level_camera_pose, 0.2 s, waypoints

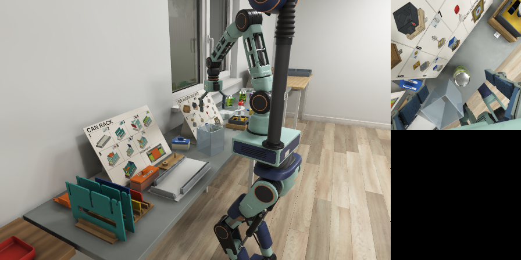R 100 423 1452, 0 100 0, 91 0 41, 138. Base. Camera 620, -1 35 94, 100 2 0
R525606613500600500591500541138 B500500500

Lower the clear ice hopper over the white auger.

R517608603500600500587500550138
